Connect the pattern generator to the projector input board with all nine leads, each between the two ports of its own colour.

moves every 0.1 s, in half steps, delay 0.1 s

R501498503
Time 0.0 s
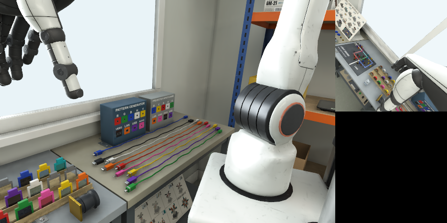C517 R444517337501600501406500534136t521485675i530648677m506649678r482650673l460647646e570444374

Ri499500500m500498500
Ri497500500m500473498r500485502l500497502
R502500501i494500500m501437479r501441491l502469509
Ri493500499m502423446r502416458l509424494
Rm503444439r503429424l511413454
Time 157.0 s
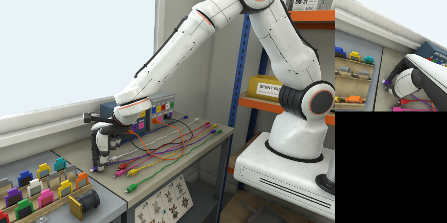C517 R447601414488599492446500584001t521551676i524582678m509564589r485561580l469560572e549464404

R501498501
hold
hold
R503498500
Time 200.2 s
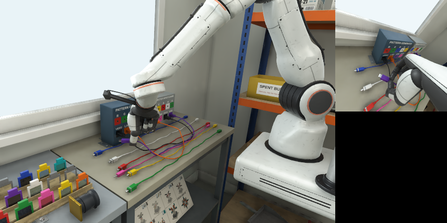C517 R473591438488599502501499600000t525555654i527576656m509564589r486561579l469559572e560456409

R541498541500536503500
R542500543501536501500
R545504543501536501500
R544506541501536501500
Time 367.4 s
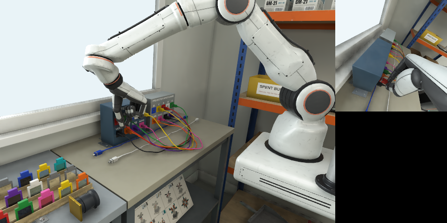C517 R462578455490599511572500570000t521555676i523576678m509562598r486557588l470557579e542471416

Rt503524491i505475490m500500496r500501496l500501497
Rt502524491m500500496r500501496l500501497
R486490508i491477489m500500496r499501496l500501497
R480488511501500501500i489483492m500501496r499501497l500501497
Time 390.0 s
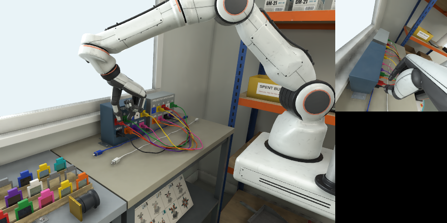C517 R463570453491599511579501561007t523546677i522586678m509562604r486557594l470556583e542471416

R512484483499468499500
R509498486501464499500m500500501l501499501
R508498488501464499500
R505498487500464500500
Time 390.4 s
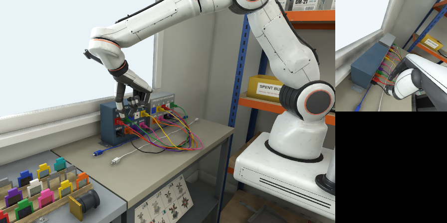C517 R465566449490599508562500579005t521548676i522585678m509562606r486557594l470555585e550463413

R505498487500464500500
R505500487500464500500
R505502490500464500500
R505502490500464500500
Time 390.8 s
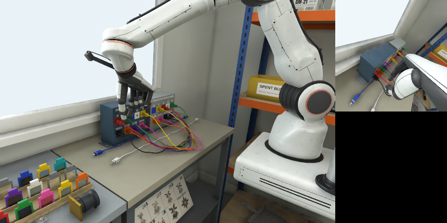C517 R465567446488599504534500594005t521548676i522585678m509562606r486557594l470555585e559457411

R503502492500464500500
R500504492500464500500
R500506492500462500500
R503506492500464500500
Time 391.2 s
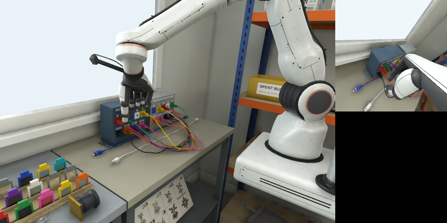C517 R465568444488599501510500600005t521548676i522585678m509562606r486557594l470555585e564454411

R503504492500464500500
R500504492501464501500
R502504493501464501500
R502504493500464500500
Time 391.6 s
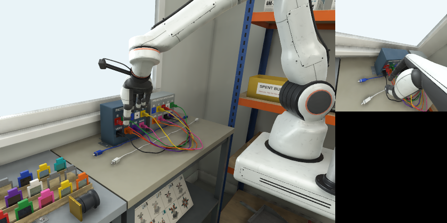C517 R465570441489599498481500598005t521548676i522585678m509562606r486557594l470555585e570451412

R502506493499464501500
R500506492499464501500
R500506492500464500500
R500504492500464500500
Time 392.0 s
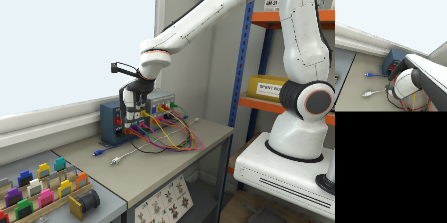C517 R465572439491599495454501589005t521548676i522585678m509562606r486557594l470555585e575449413

R500506492500464500500
R502512493499464501500
R500518492499464501500
R500528492500464500500
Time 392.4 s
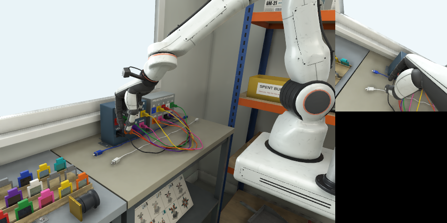C517 R465575437493599492431501572005t521548676i522585678m509562606r486557594l470555585e578448414

R500540492500464500500
R502550490497468500500
R502552493499474501500
R500542494499482501500
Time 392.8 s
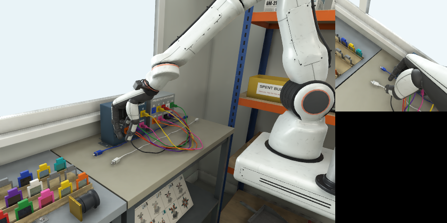C517 R464584434496599490415502552005t521548676i522585678m509562606r486557594l470555585e574449416

R502528496499488501500
R503512500
hold
hold
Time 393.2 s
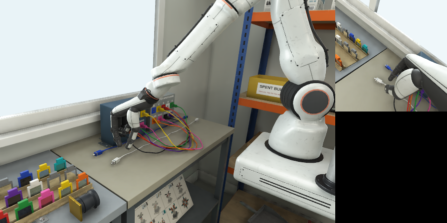C517 R465590433497599490411502545005t521548676i522585678m509562606r486557594l470555585e570451418

hold
R493504493t500496500i499504500
R485512484500502500500
R478520477
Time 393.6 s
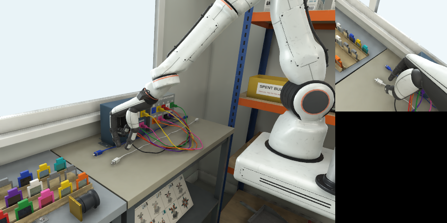C517 R463591432496599490411502545007t521546676i522587678m509562606r486557594l470555585e569451418

R475524474500502500500i500501500
R485528481
R495530494
R499522499
